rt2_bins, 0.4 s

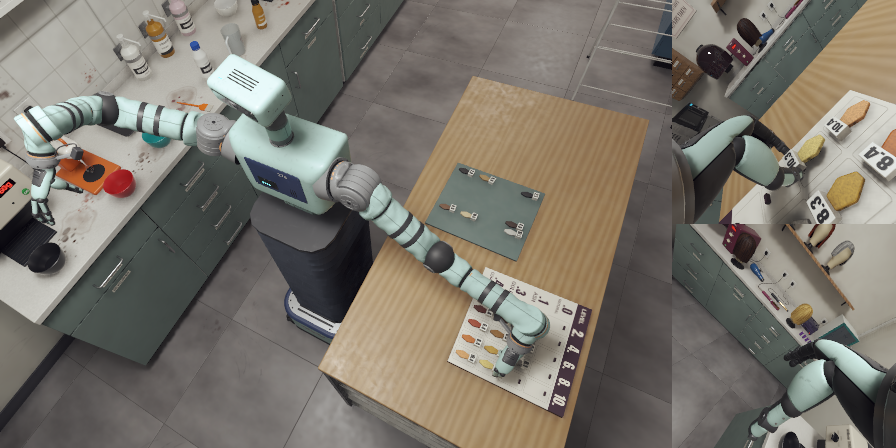R 441 -344 1429, 0 0 -100, 100 0 0, 81, tips 13 -10 103, 18 89 104, 3 90 105. L 195 751 924, 4 -2 -100, -100 1 -4, 11, tips 13 -21 105, 13 -53 105, 6 -38 53. Base. Camera 553 593 2213, -39 -33 -86, -48 87 -12

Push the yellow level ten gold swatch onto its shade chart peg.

0 128 128 128 128 128 128 0 128 128 128 128 128 128 128 128 128 128 128 117 128 128 128 255 128 128 128 128 128 128 128 128 128 128 128 128
